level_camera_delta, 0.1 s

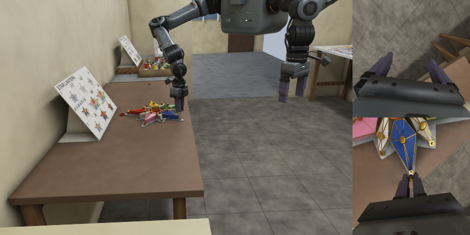R 1 481 1242, 0 100 0, 61 0 79, 15. L 401 301 873, 0 100 0, -81 0 -59, 94. Base. Camera 545, -1 39 92, 100 4 0

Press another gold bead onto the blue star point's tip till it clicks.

R501514499500499500485 L500500500500500500500 B500500500
